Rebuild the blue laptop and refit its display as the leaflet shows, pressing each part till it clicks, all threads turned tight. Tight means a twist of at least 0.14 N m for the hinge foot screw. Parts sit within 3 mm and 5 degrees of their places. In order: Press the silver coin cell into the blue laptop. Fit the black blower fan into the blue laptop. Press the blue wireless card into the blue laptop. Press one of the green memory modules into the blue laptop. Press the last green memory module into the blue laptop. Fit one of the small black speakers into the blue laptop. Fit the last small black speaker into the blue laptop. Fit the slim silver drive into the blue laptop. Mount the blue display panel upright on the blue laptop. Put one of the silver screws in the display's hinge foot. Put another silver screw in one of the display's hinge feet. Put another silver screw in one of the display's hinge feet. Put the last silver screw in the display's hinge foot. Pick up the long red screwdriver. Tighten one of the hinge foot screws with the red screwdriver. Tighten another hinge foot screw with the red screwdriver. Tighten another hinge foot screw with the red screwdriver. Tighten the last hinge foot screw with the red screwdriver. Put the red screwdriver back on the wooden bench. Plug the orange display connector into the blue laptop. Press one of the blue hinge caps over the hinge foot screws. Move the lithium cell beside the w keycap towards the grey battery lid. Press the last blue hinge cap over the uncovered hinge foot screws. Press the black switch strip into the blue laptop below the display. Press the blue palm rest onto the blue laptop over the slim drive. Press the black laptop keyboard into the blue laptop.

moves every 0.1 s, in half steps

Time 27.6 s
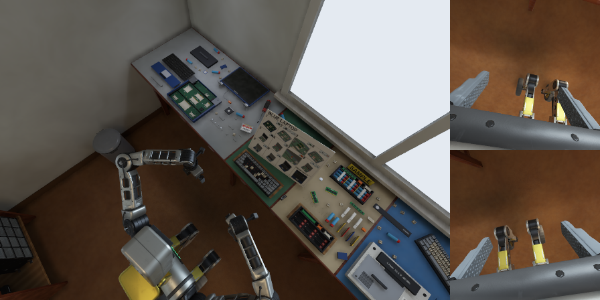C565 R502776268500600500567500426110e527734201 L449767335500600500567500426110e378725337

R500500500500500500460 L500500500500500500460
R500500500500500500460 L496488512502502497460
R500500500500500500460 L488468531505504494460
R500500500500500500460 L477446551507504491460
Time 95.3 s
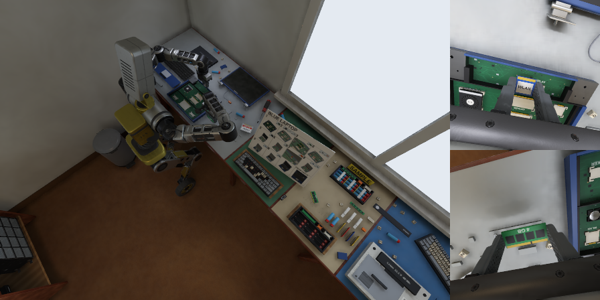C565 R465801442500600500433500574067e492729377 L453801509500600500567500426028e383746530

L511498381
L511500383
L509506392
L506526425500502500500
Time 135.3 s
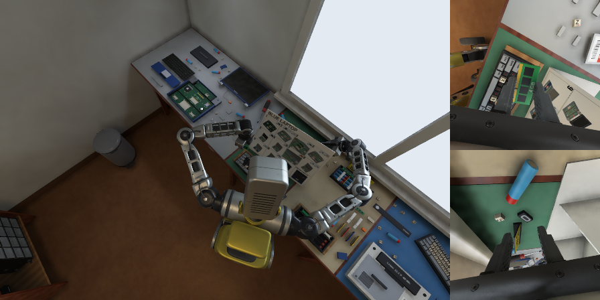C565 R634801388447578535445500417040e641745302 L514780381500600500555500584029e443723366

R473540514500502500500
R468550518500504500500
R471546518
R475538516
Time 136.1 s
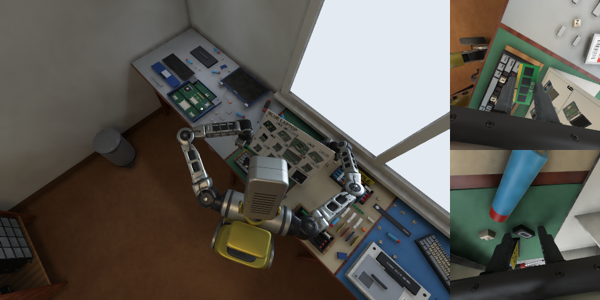C565 R625815394448578536443500418040e638752307 L514780381500600500555500584029e443723366

hold
hold
R500498500500502500460
hold
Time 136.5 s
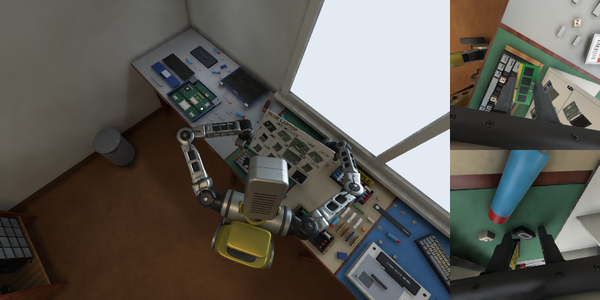C565 R625816394448578536443500418031e638752307 L514780381500600500555500584029e443723366

R500500500500500500500
hold
hold
hold
R509482492 L500502500500508500500
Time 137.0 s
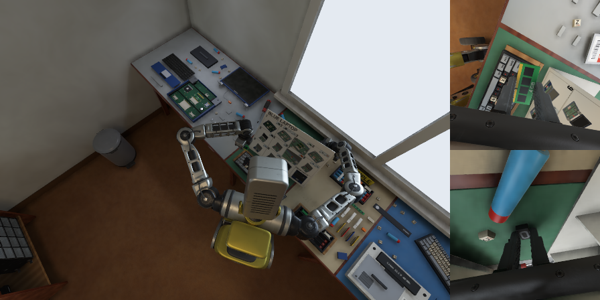C565 R625815394448578536443500418017e638752307 L514780380500600500555500584029e443723366

R520462485 L500502500500516500500
R534442476e517464475 L500504500500524500500
R541436468500498500500 L500506500500532500500
R539444457501488498500 L500508500500544500500
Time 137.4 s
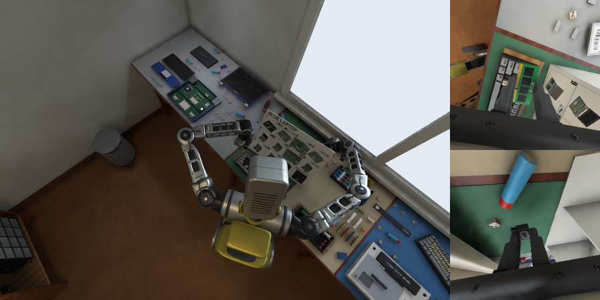C565 R630806390448578536443500418017e641746301 L514781381500600500566500575029e443724367

R535458443501474498500 L500508500500554500500
R533466427502458497500 L500510500500562500500
R534472409505446494500 L500512500500568500500
R534472397507438495500 L500512500500570500500
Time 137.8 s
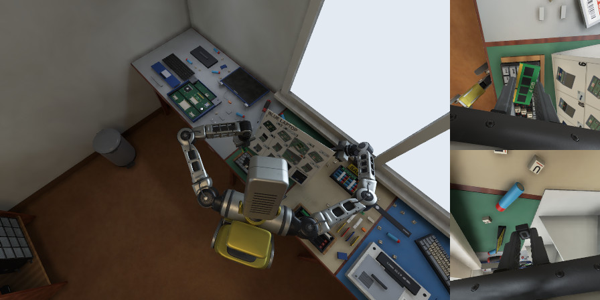C565 R639797374442579523468504405017e644744295 L514783381500600500593500536029e443727367

R529472390507432495500 L500510500500568500500e502506501
R519474387505432494500 L500510500500568500500e500504500
R506476387506434489500e517482444 L502510501500570500500
R493478390503436480500e515474427 L502510501500570500500
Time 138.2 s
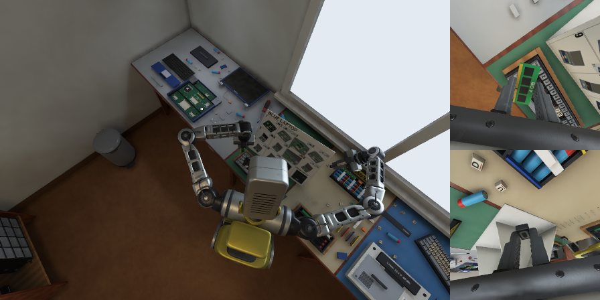C565 R643792353441581501510509401017e647741285 L514785381500600500600500492029e443729368

R484482395502440468500 L500510500500568500500
R470484399506442464500 L500512500500568500500
R461484405510442465500 L500512500500570500500
R450488419515442466500 L500510500500570500500
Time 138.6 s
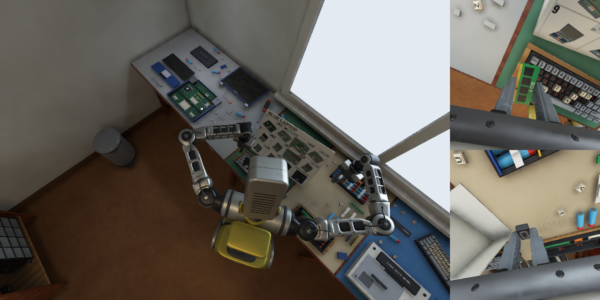C565 R638788329468593483558505419017e649739266 L514788381500600500579500439029e443732368

R440492437515442468500 L500512500500568500500e499508502
R436494459516440477500 L499512502500568500500e502504501
R433498478515438484500 L500512500500570500500e502506501
R434502493512434492500 L502512501500570500500e499508502
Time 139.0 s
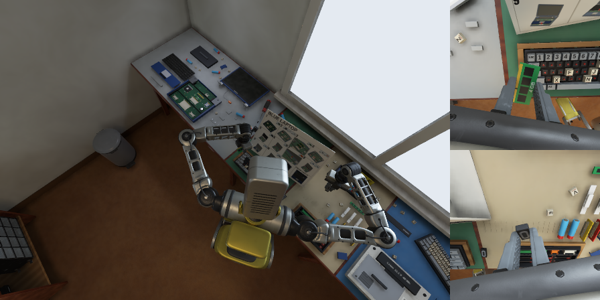C565 R625786319494599486588499452017e649741258 L514791381500600500539500408029e443733369

R432504505508432496500 L502510501500568500500
R430506513507432501500 L500510500500568500500
R425508520506432502500 L500512500500568500500
R423508526506434502500 L500512500500566500500
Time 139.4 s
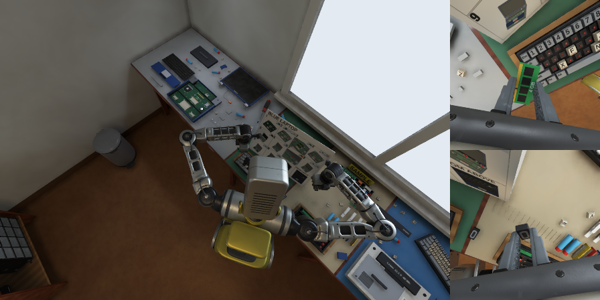C565 R610787321501600491600499501017e649738266 L514793381500600500490500401029e443736369

R421510532506434502500e493476576 L499510502500562500500
R420510536507434503500e488476580 L500508500500552500500
R421510534507434503500e482478580 L500506500501542498500
R427510531506440505500e480484573 L500504500500532500500
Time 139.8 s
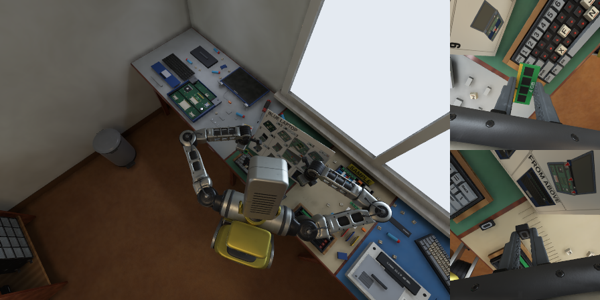C565 R595789327503600496591499542017e647733284 L514795381500600500455500411029e443737369

R435508527503446505500e478488567 L500502500500524500500
R447506524503456505500 L500502500500516500500
R458506518503466502500 L500502500500512500500
R470504512503476502500 L500502500500508500500
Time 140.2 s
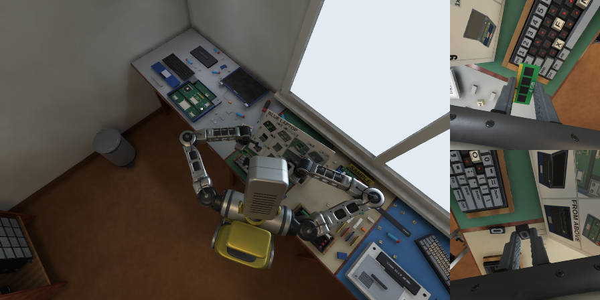C565 R581791333501600499567500575017e642731296 L514795381500600500440500420029e443738369

R480502509502484501500
R491500505502492501500
hold
R500500500
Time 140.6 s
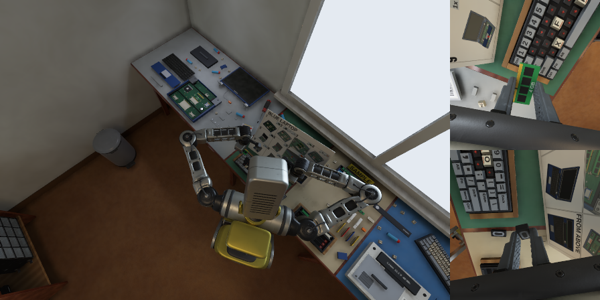C565 R578791334500600500560500580017e641731299 L514796381500600500439500421029e443738369

hold
L500498500
R500492500e500490500 L500490500e500484500
R500478500e500476500 L500478500e500470500
R500462500e500460500 L500462500e500460500
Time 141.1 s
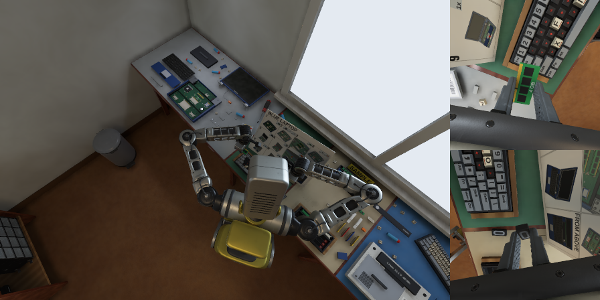C565 R578789334500600500561500579017e641729299 L514793381500600500439500421029e443735369

R500452500e500452500 L500452500e500454500
R500442500e498448499 L500442500e500448500
R500446500e498452499 L500446500e500452500
R500456500e500458500 L500456500e500458500
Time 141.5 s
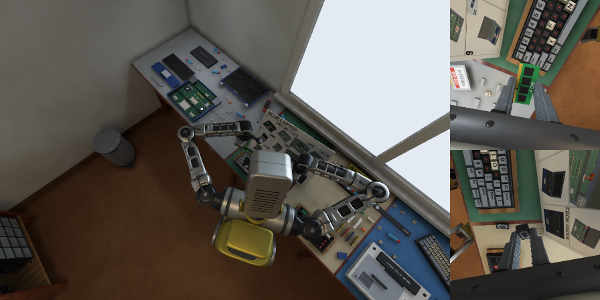C565 R578778334500600501561500579017e641718298 L514782381500600500439500421029e443724369

R500458500e500460500 L500458500e500458500
R500462500e500460500 L500462500e500460500
R500462500e500460500 L500462500e500462500
R500464500e500462500 L500464500e500462500
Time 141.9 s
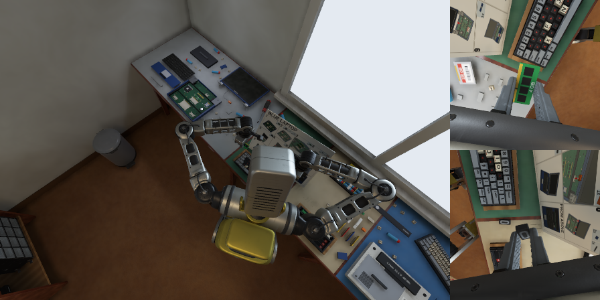C565 R578769334500600500561500579017e641709298 L514773381500600500439500421029e443716369

R500472500e502466501 L500472500e502466501
Re502482501 Le502480501
hold
hold
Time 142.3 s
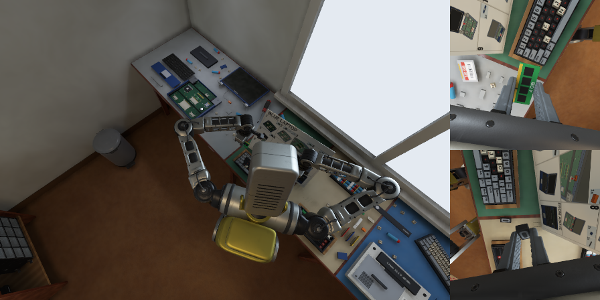C565 R578766334500600500561500579017e641705299 L514770381500600500439500421029e443711369

hold
hold
hold
B497500505
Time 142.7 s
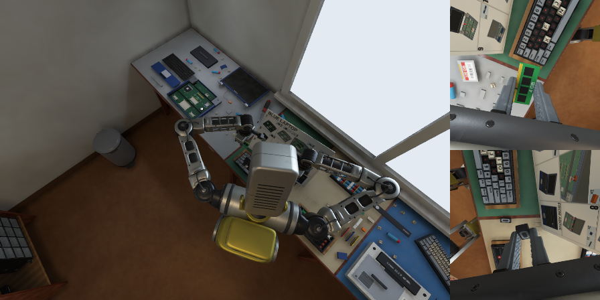C565 R578766334500600500561500580017e641705299 L514770381500600500439500421029e443711369

B492500513
B485500523
B479499532
B473499541
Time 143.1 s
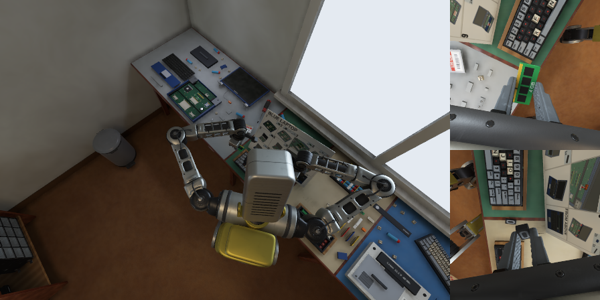C565 R571766332500600500554500584017e637705301 L504770374500600500445500416029e435711359

L498498499 B469499549
B464498556
B460498563
R498500499 B456497569
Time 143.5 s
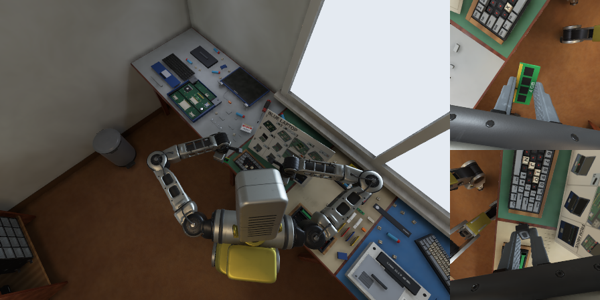C565 R556766325500600500539500592017e627705305 L482770354500600500461500408029e419711329

L498500499 B453497574
B450496577
B449496580
B448496582
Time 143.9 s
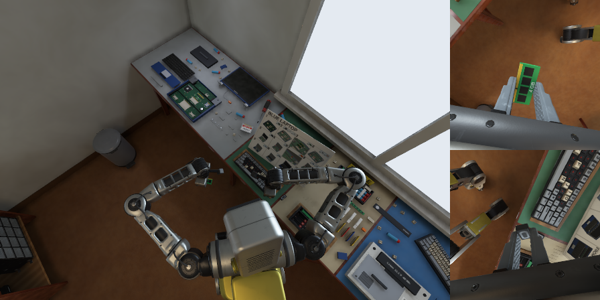C565 R539766311500600500517500599017e613705309 L460770322500600500483500401029e404711284

B448496583
B448496582
B449496580
B450497577
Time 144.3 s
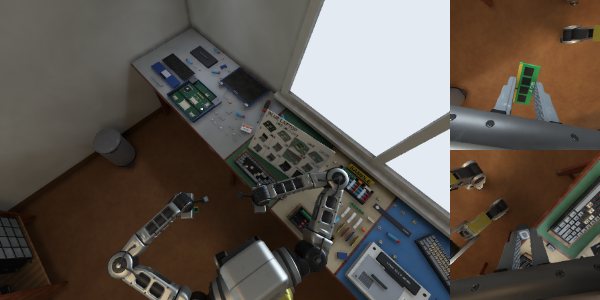C565 R524766292500600500492500600017e597705308 L445770284500600500508500400029e400711234

B453497573
B457497568
B461497562
R500500503 B464498556
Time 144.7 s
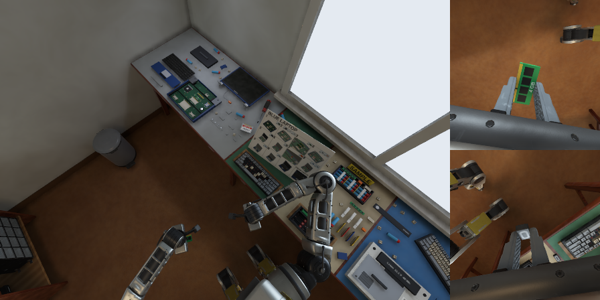C565 R516766275500600500473500596017e583705305 L440770252500600500527500404029e406711192

B469499549
B475499540
L500500503 B480500531
B486500522
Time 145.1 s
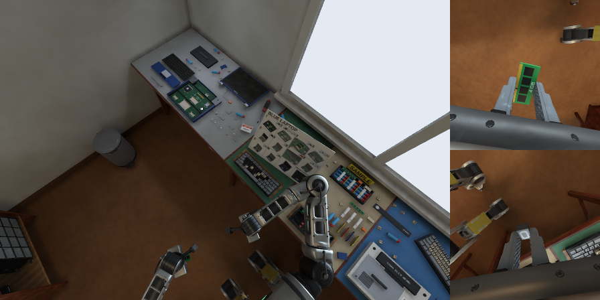C565 R513766265500600500462500593017e576705302 L441770233500600500538500407029e414711167

R502500501 B492500513
R502500501 L500500503
B504500500
B510500499
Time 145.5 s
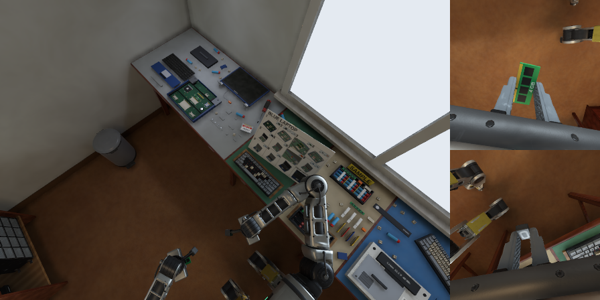C565 R513766265499600500461499592017e575705301 L440769232499600500539500408029e416711164

B516500500
B522500500
B527500500
B532500500
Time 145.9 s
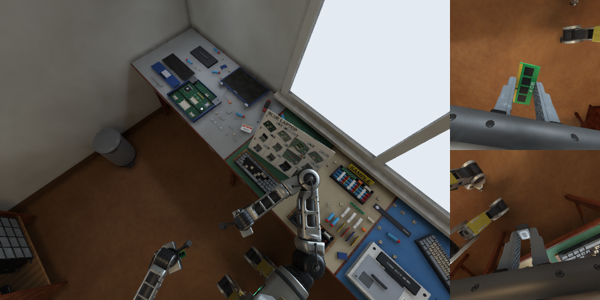C565 R506766272500600500461500592017e569705308 L433770239500600500539500408029e410711170

B538500501
B543500501
L499502502 B547500500
B551500500
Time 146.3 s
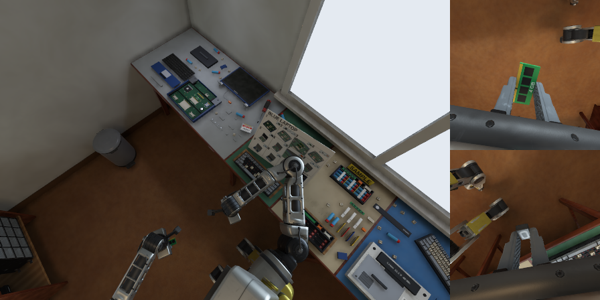C565 R493766286500600500461500592017e556705321 L421770253500600500539500408029e398711183

B556500500
B560500500
B563500500
B566500500
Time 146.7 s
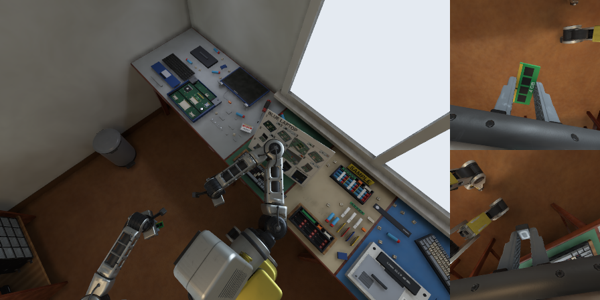C565 R477766302500600500461500592017e539705340 L405770270500600500539500408029e380711202

B569500501
B571500501
B572500500
B574500500
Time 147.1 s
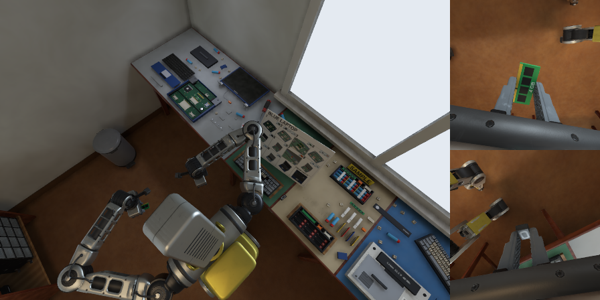C565 R457766325500600500461500592017e518705362 L384770292500600500539500408029e360711224

B575500500
B575500500
B575500500
B575500501
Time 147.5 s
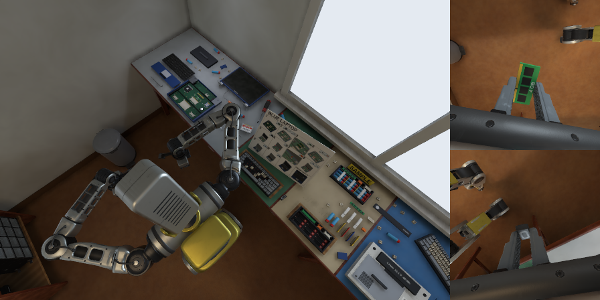C565 R432766351500600500460500592017e496705385 L360770318500600500539500408029e338711248

B574500501
B572500500
B570500500
B568500500
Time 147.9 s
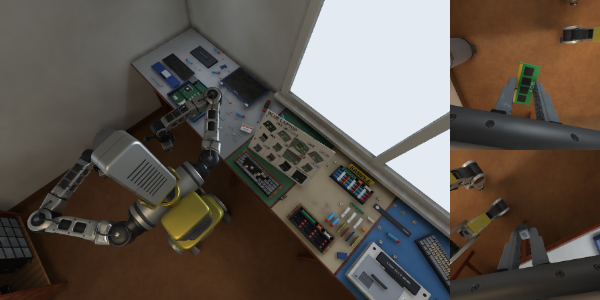C565 R411766374500600500460500592017e475705408 L338770341500600500539500408029e317711270

B565500500
B562500500
B558500501
B554500501
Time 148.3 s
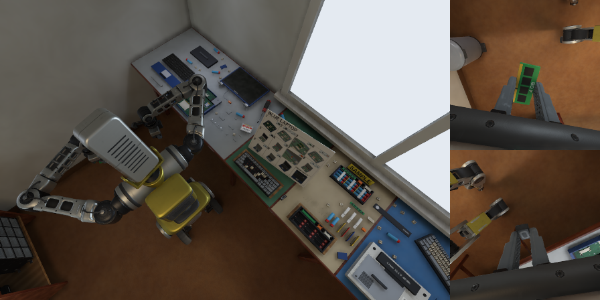C565 R393766393500600500460500592017e456705428 L320770360500600500540500408029e298711290

B550500500
B546500500
B542500500
B537500500
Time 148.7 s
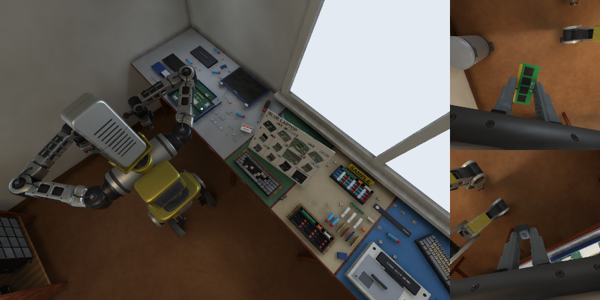C565 R381766405500600500460500592017e442705443 L309770372500600500540500408029e284711304

B531500500
B525500500
B519500500
B514500500
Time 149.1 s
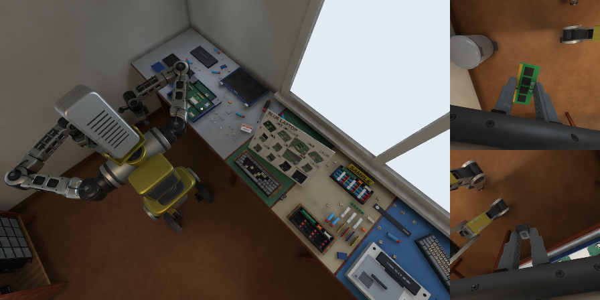C565 R373766414500600500460500592017e435705451 L301770381500600500540500408029e276711313

B508500500
hold
hold
hold
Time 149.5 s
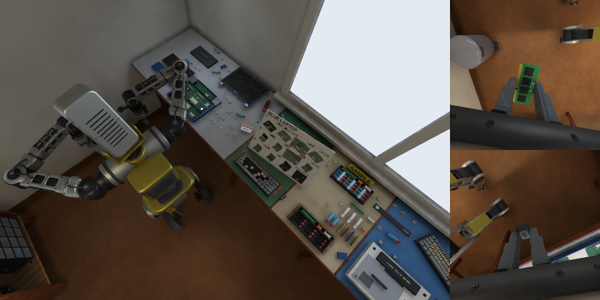C565 R372766415500600500460500592017e433705453 L300770382500600500540500408029e275711314

B502500497
B504500491
B507500483
B510500475
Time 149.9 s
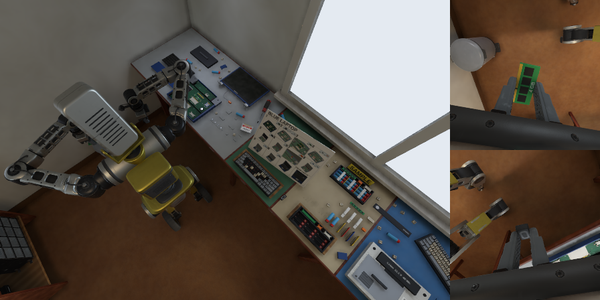C565 R373766417500600500463500593017e435705453 L300770387500600500536500407029e274711318

B513500466
L500500503 B515499458
R502500501 B518499451
B520499445
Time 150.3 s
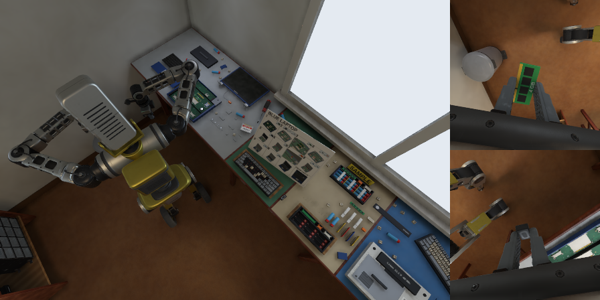C565 R380766425500600500476500597017e445705452 L304770405500600500524500403029e269711338

B523499439
B525498433
L502500501 B527498428
B528498425
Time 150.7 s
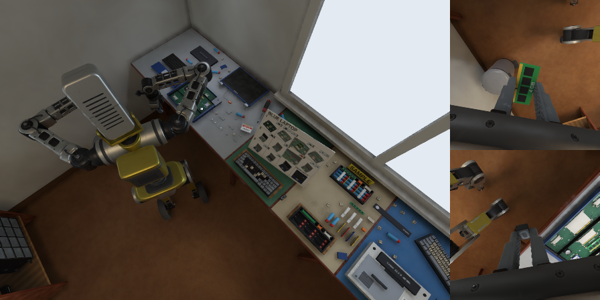C565 R391766434500600500493500600017e462705449 L312770427500600500506500400029e266711372

B529498422
R501500498 B530498419
B530498416
B530497416
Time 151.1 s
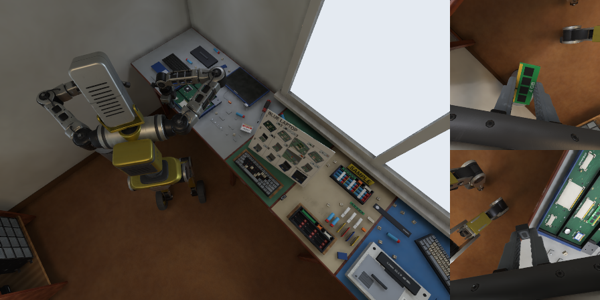C565 R410766444500600500521500598017e480705440 L332770459500600500479500402029e272711412

B531497416
B531498417
B530498419
R500500500 L500500500 B529498422
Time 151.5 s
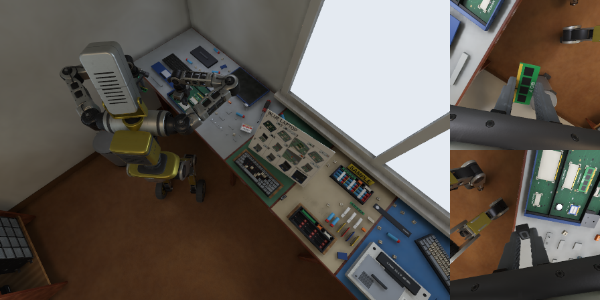C565 R429766448500600500544500590017e496705427 L357770481500600500456500410029e288711452

B528498425
B526498428
B524498433
B522499439
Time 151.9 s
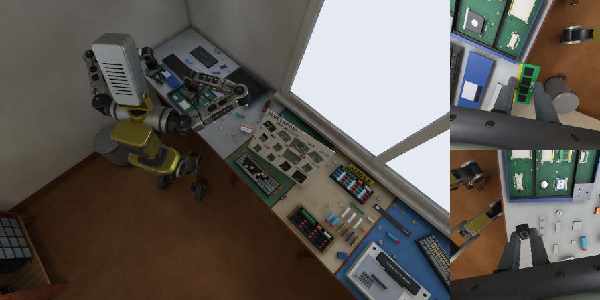C565 R446766447500600501562500579017e508705412 L383770495500600500438500421029e309711481

B520499446
B518499452
L498500499 B515500459
R499500502 B512500467
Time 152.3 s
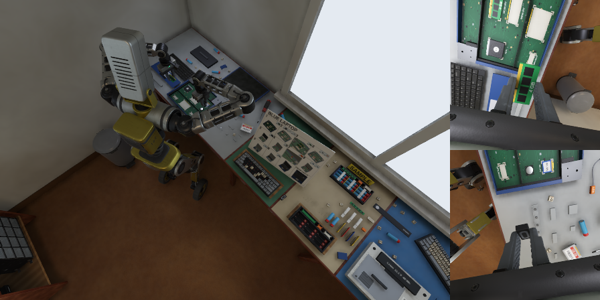C565 R456766445500600500571500570017e513705402 L399770501500600500429500430029e327711499

L497500500 B509500475
B506500483
L497500500 B503500492
hold
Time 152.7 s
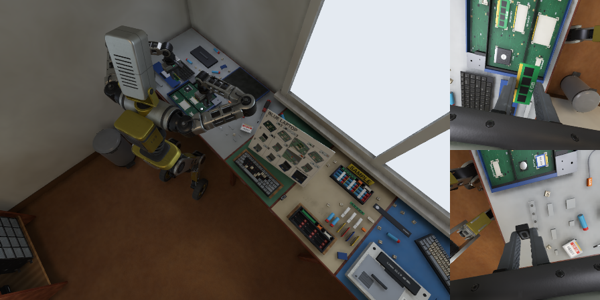C565 R460766445500600500575500566017e515705398 L406770503500600500425500434029e334711505

hold
hold
hold
R500502500498508499500 L517522491
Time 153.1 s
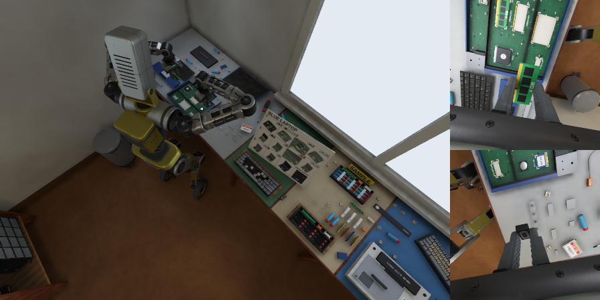C565 R460766444500600500575500566017e515705398 L406770503500600500425500434029e334711504

R501506498497516498500 L536544480
R502510497495524496500 L554564471
R502512497495530496500 L560574466
R501516496493542497500 L564580464
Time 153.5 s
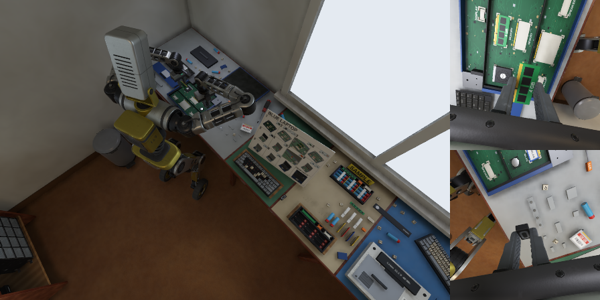C565 R460768444503600497587499550017e514705400 L417784496499600500425500434029e345717506

R502522494488554496500 L564580464
R503524493487562497500 L559578468e567538492
R501524493487566497500 L550576473e560536489
R499524492486566499500 L532566482
